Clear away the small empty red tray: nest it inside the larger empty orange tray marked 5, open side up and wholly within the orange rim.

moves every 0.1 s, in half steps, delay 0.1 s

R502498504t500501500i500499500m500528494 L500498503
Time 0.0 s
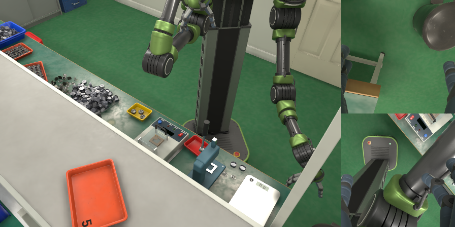C546 R529658533502600495403500476120t500425646i512574647m488551652e489672488 L658809426499600495589499455126t500575645i512426647m488426647e642744523

R500504494500498494500t500509500i500491500m500509495
R502500480503494484500t500512500i500488500
R505496459503492473500t500511500i500489500m500492499
R506498440503490464500t500510499i500490499m500491499
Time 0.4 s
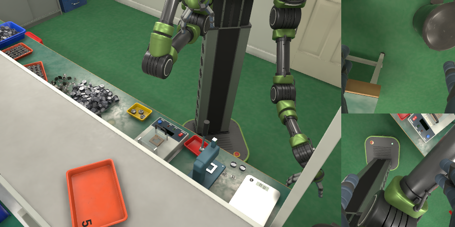C546 R530658529511599496404510473104t500438646i512561647m488558647e487677489 L658809426499600495589499455126t500575645i512426647m488426647e642744523

R510504423498490458500t500511499i500489499m500490499
R513512412492492455500t500511500i500489500m500489500
R519526401484498455500t500512500i500488500m500488500
R526542394478502459500t500512500i500487500m500488500
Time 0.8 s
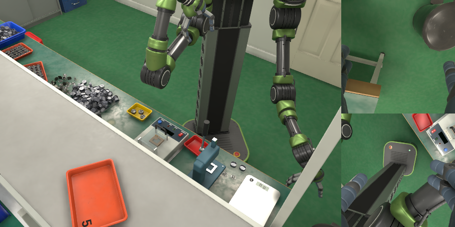C546 R532660516533594494410530469080t500450646i512549647m488546647e485695493 L658809426499600496589499455126t500575645i512426647m488426647e642745523

R532562394473506465500t500512500i500488500m500488500
R538578399469508472500t500512500i500488500m500488500
R541594410468508476500t500512500i500488500m500489500
R544606421469508480500t500506500i500495500m500495500
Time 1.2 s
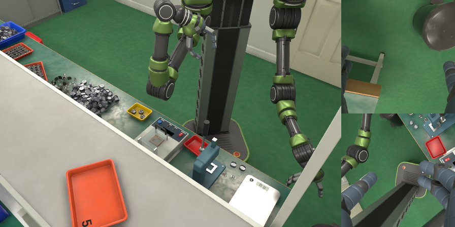C546 R538672498549585479415541466051t500465646i512534647m488532647e492717498 L658809426499600496589499455126t500575645i512426647m488426647e642745523

R544616434472508483500t500505500i500495500m500496500 L501498501
R543622444475506486500i500498500
R540628453478506488500t500508498i500493499m500493499
R538632461480506490500t500503499i500498499m500497499
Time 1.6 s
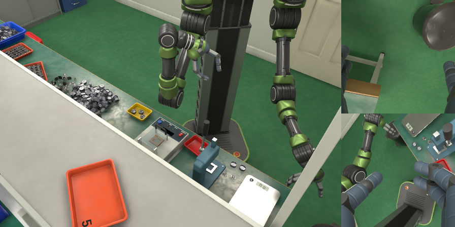C546 R545691486556576466418544463040t500471645i512529646m488528647e505741513 L658809426499600495589499455126t500575645i512426647m488426647e642744523

R534634469483508492500t500507499i500494499m500494499
R533636476483508495500t500498501i500501501m500502501
R529638480480508501500m500503501
R526640486479508508500
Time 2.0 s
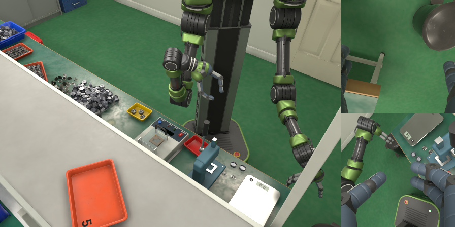C546 R550714481557569456418543462037t500473645i512527647m488526647e518759536 L658809426499600495589499455126t500575645i512426647m488426647e642744523

R521640492478508515500i500501500
R516640501477506522500
R509638505476504529500
R503634511475502537500
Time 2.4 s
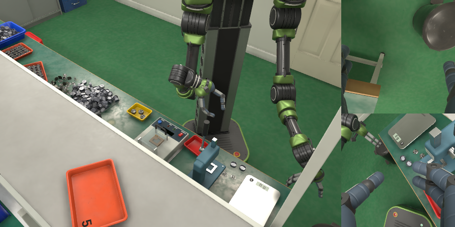C546 R553737479548569445413529461039t500471645i512528647m488528647e528766561 L658809426499600495589499455126t500575645i512426647m488426647e642744523

R495624514478498542500
R490614520480494546500
R483606522482490546500
R479600527485488546500
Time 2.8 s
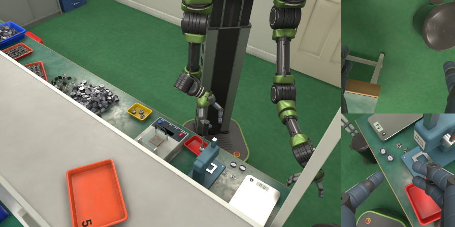C546 R551760482530571437410499456039t500471645i512528647m488528647e532767579 L658809426499600496589499455126t500575645i512426647m488426647e642744523

R477594528487488545500
R476586529489486542500
R476576529490486537500
R479566527495486533500
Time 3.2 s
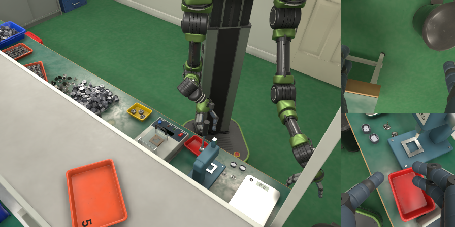C546 R547773486519573434416478451039t500471645i512528647m488528647e534765591 L658809426499600495589499455126t500575645i512426647m488426647e642744522

R483556522496488529500
R484544518497490521500
R488530513498494514500
R493516507
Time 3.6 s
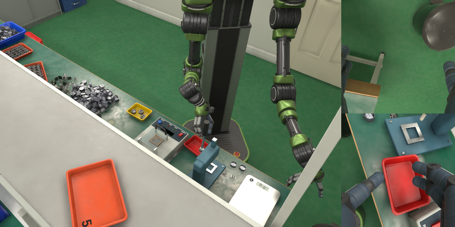C546 R544781489513573433423465446039t500471645i512528647m488528647e535764597 L658809426499600496589499455126t500575645i512426647m488426647e642744522

R497506503499498504500
hold
hold
hold
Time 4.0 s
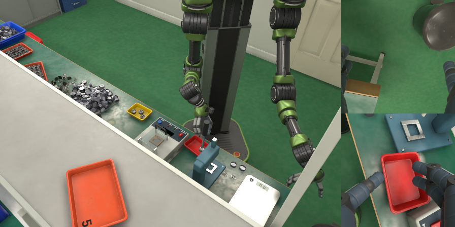C546 R544782489513573433424464446039t500471645i512528647m488528647e535764597 L658809426499600496589499455126t500575645i512426647m488426647e642744522

hold
hold
R500498503
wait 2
R500518506500502500500t500505500i500495500m500494500
R500540506
R499560507t500505500i500495500
R499566504500502500500t500505500i500495500m500494500
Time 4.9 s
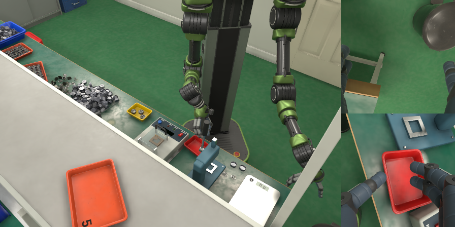C546 R544787490512574433424464446030t500476645i512523647m488523647e535763600 L658809426499600496589499455126t500575645i512426647m488426647e642744522

R499564504t500505500i500495500
R499556504t500502499i500498499m500497499
R500544503t500506498i500495498m500495498
R500534503t500504500i500495500m500495500
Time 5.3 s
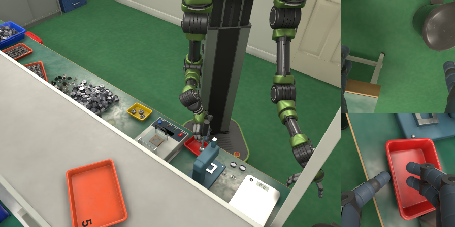C546 R543797490512574433423464447020t500481644i512519646m488518646e535762602 L658809426499600496589499455126t500575645i512426647m488426647e642744522

Ri500497501
Rt500502501i500497501m500497501
R499502501t500503500i500496500m500495500
Rt500504500i500495500m500495500
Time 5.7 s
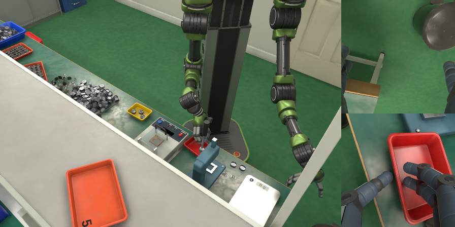C546 R544799490512574433423464447011t500485645i512514647m488513647e535762603 L658809426499600496589499455126t500575645i512426647m488426647e642744522

Rt500504500i500495500m500495500
Rt500504500i500495500m500495500
Rt500504500i500495500m500495500
R501494501t500504500i500495500m500496500
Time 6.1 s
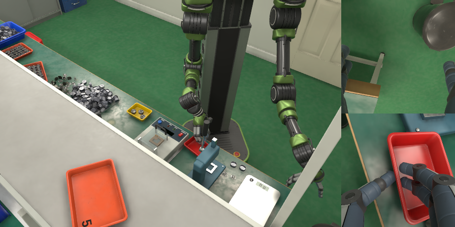C546 R543800490512574433423464447002t500489645i512509647m488508647e535762603 L658809426499600496589499455126t500575645i512426647m488426647e642744522

R500478500t500501500i500499500m500499499
R501458499t500504498i500498498m500496497
R500434500t500508496i500494497m500493497
R500416500t500510495i500492496m500492497
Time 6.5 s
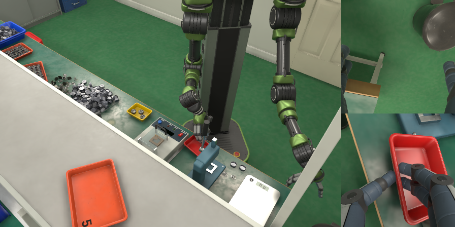C546 R544794490512574433423464447000t500491645i512508646m488506646e535762602 L658809426499600496589499455126t500575645i512426647m488426647e642744522

R500410500t500509496
R499416501i500492497
R500444503
R500470503
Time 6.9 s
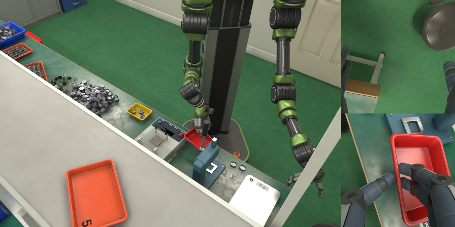C546 R543781490512574433423464447000t500491644i512507646m488506646e535764598 L658809426499600496589499455126t500575645i512426647m488426647e642744522

hold
hold
hold
hold
R506496500504506504500
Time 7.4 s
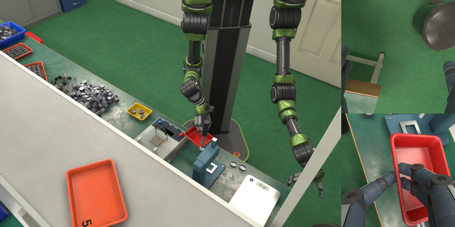C546 R544779490512574433423464447000t500491644i512507646m488506646e535764597 L658809426499600495589499455126t500575645i512426647m488426647e642744522

R510494498510516509500
R511490497515526513500
R507488495515534513500
R500484494515540511500
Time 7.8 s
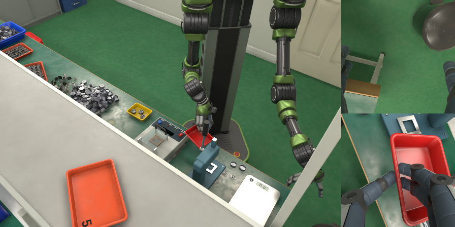C546 R545779489499579438419463454000t500491644i512507646m488506646e531765594 L658809426499600496589499455126t500575645i512426647m488426647e642744522

R492482490513544506500
R484478488513548504500
R474476484510548501500
R466472480507550498500
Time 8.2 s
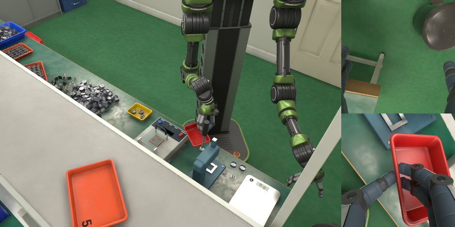C546 R542776487482583447411463473000t500491644i512507646m488506646e530766587 L658809426499600495589499455126t500575645i512426647m488426647e642744522

R458468475504550496500
R448462469500550494500
R436454463495548493500
R424440453490546493500
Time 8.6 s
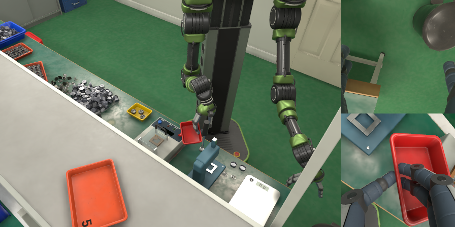C546 R534770482470584455406466499000t500491644i512507646m488506646e531767578 L658809426499600495589499455126t500575645i512426647m488426647e642744522

R414428446486542495500
R411418441480536498500
R411410441476528500500
R416404440472522504500
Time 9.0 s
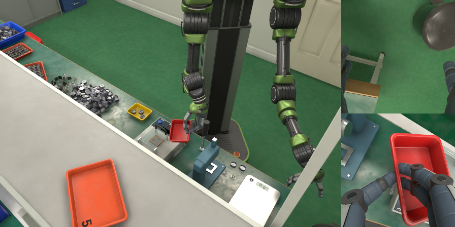C546 R517755471462580453408470525000t500491644i512507646m488506646e530767564 L658809426499600496589499455126t500575645i512426647m488426647e642744523

R422398440472516507500
R429394438471510511500
R436392434471504514500
R443392429472500515500
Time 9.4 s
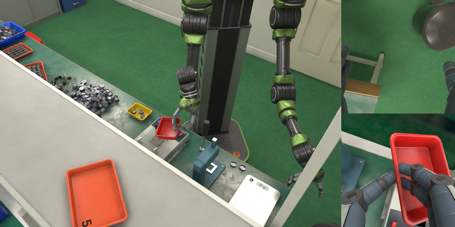C546 R507740462456570445411470534000t500491644i512507646m488506646e526764550 L658809426499600496589499455126t500575645i512426647m488426647e642744523

R450394425475498515500
R455396419478496515500
R460400410484496515500
R461408400488494513500
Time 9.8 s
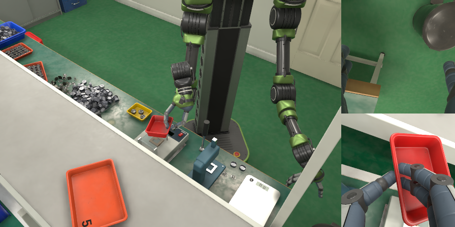C546 R498723448451559436413467536000t500491644i512507646m488506646e521758533 L658809426499600495589499455126t500575645i512426647m488426647e642744523

R461418391495492512500
R456432385500490508500
R452442381507490507500
R445456379513490504500
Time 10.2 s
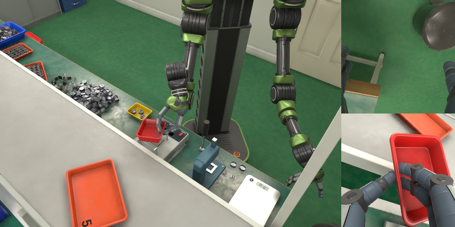C546 R491711428451556433413463532000t500491644i512507646m488506646e515746515 L658809426499600496589499455126t500575645i512426647m488426647e642744523

R437468378518490501500
R425482383523488499500
R414492389525486496500
R402504400525484493500
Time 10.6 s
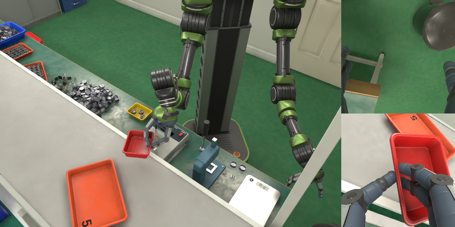C546 R479708408455564438411460522000t500491644i512507646m488506646e507730501 L658809426499600496589499455126t500575645i512426647m488426647e642744523

R392510410524482492500
R385518425521478489500
R381520438518474489500
R385520455509472490500
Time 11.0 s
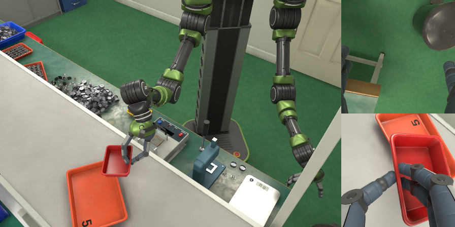C546 R458711393468575443407463504000t500491644i512507646m488506646e494709493 L658809426499600496589499455126t500575645i512426647m488426647e642745523

R395518467502470491500
R413514480494472495500
R429508486489474498500
R447504493487478499500
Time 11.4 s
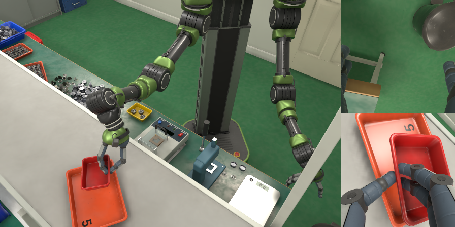C546 R444713388480575437407466490000t500491644i512507646m488506646e483691493 L658809426499600495589499455126t500575645i512426647m488426647e642745523

R463500496487482499500
R480498498492488500500
hold
hold
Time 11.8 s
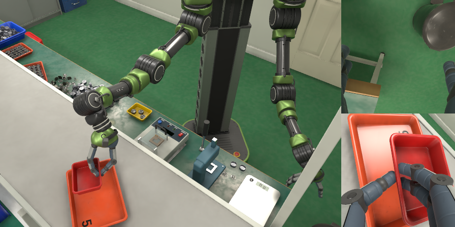C546 R440713387484572432407465485000t500491644i512507646m488506646e479683494 L658809426499600496589499455126t500575645i512426647m488426647e642745523

hold
hold
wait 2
R506496508
R508496510
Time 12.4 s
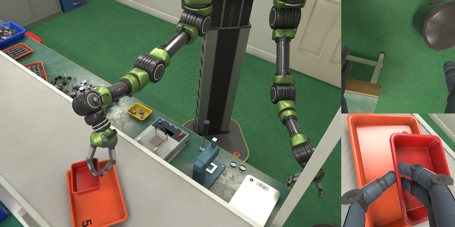C546 R440713387484572432407465485000t500491644i512507646m488506646e479684494 L658809426499600496589499455126t500575645i512426647m488426647e642745523

hold
hold
hold
hold
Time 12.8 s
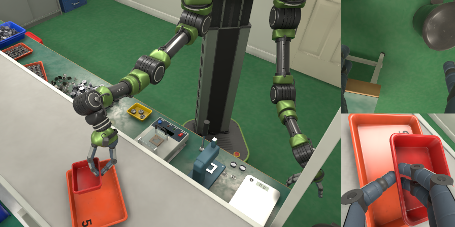C546 R440713388484572432407465485000t500491644i512507646m488506646e480686494 L658809426499600496589499455126t500575645i512426647m488426647e642745523

R502512507499498501500
R498532509
R496548510497496500500
R496554510497496500500
R498550509
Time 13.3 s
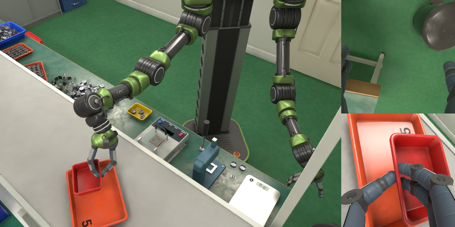C546 R440720388485571431408465484000t500491644i512507646m488506646e479690495 L658809426499600496589499455126t500575645i512426647m488426647e642745523

R499544507499498501500
R500534506
R503524506
R503512506
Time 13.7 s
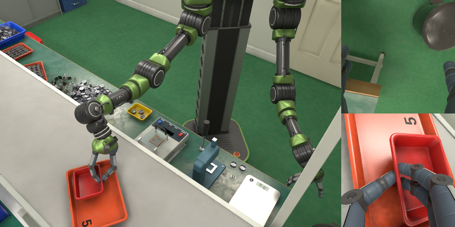C546 R439727389485570431408464483000t500491644i512507646m488506646e479693496 L658809426499600496589499455126t500575645i512426647m488426647e642745523

hold
Ri500492496
hold
hold
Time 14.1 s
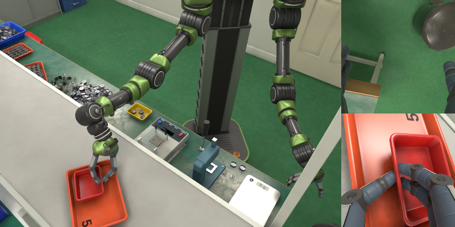C546 R439727389485570431408464483000t500491645i512507646m488506646e479693496 L658809426499600496589499455126t500575645i512426647m488426647e642745523

R504498504t500504498i500496498m500496498
Rt500501500i500500501m500499500
R503498506t500499500i500502500m500502500
Rt500497500i500503500m500503500
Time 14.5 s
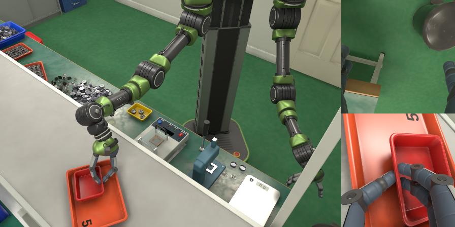C546 R439728389485570431408464483000t500490645i512508647m488506647e479694496 L658809426499600496589499455126t500575645i512426647m488426647e642745523

R503488506t500496500i500504500m500504500
R503474506t500493500i500507500m500509500
R505458507t500493500
R506446511500502500500t500496500m500505500
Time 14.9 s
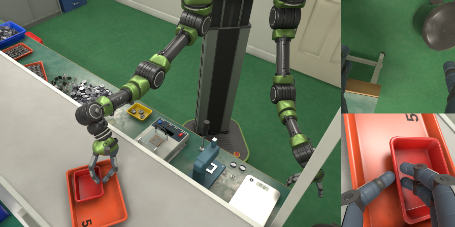C546 R439726389485570431408464483011t500484645i512513646m488513647e479693496 L658809426499600496589499455126t500575645i512426647m488426647e642745523

R509436517497504500500t500490500i500510500m500511500
R514428523496508502500t500483500i500518500m500518500
R519426533493512502500t500476500i500524500m500524500
R525426544492516503500t500474500i500527500m500526500
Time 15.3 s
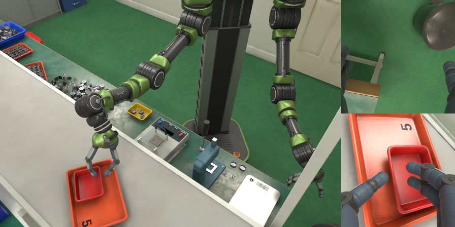C546 R440715391483569430408464487039t500470645i512527647m488527647e480698497 L658809426499600496589499455126t500575645i512426647m488426647e642745523

R530438554490518505500t500473500i500528500m500527500
R533450559489520503500t500474500i500524500m500524500
R533464559489520503500t500476500i500525500m500526500
R531474555489518503500
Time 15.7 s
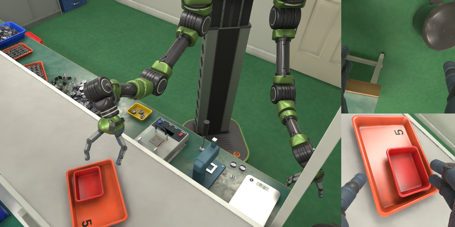C546 R444706399474565429408461498105t500437646i512559647m488559648e483711500 L658809426499600496589499455126t500575645i512426647m488426647e642745523

R528484550490516505500t500492500i500510499m500510499
R523488543492514503500
R517492529t500499500
R509494517497506500500
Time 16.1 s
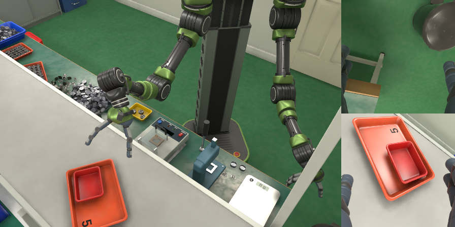C546 R449703408466560428409460510126t500425646i512573647m488573647e486720504 L658809426499600496589499455126t500575645i512426647m488426647e642744523

hold
hold
hold
hold
hold
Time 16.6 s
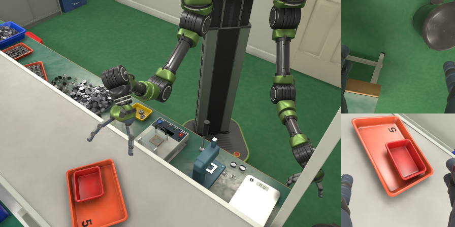C546 R449703408465560428409460511126t500425646i512574647m488574647e487720504 L658809426499600496589499455126t500575645i512426647m488426647e642744523

R501498501
R500498500
hold
hold
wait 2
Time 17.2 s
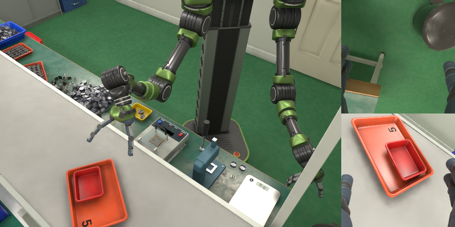C546 R449703408465560428409460511126t500425646i512574647m488574647e487720504 L658809426499600496589499455126t500575645i512426647m488426647e642744523

hold
hold
hold
hold
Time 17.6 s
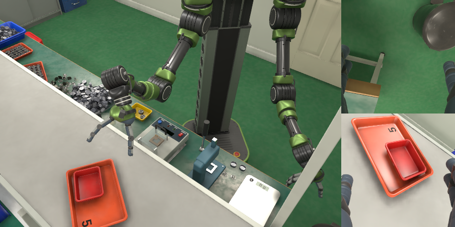C546 R449703408465560428409460511126t500425646i512574647m488574647e487720504 L658809426499600496589499455126t500575645i512426647m488426647e642744523

hold
hold
hold
hold
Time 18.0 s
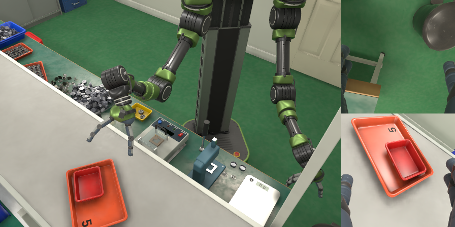C546 R449703408465560428409460511126t500425646i512574647m488574647e487720504 L658809426499600496589499455126t500575645i512426647m488426647e642744523

done
